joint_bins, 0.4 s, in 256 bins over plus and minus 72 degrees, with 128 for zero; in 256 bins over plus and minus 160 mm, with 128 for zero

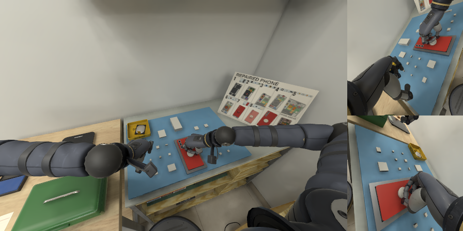R joints 73 70 -100 130 52 -37 24, 404 -178 917, 3 3 -100, 65 76 4, 0, tips 17 41 105, 19 52 106, 6 43 74, -10 40 66, -21 39 59. L joints 86 36 -94 141 47 -79 78, 367 32 1015, 0 0 -100, -86 51 0, 28, tips 16 -17 107, 16 -77 107, 6 -43 74, -10 -40 66, -21 -39 60. Torso joints 741. Base. Camera 127 -20 1458, 71 -18 -68, -24 -97 0

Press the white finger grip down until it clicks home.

129 129 129 130 130 127 127 0 128 129 127 129 126 127 128 128 124 128 128 125 128 128 126 128 128 128 129 128 127 129 74 128 128 128 128 128 128 128 128 128 128 128 128 128 128 128 128 128 128 128
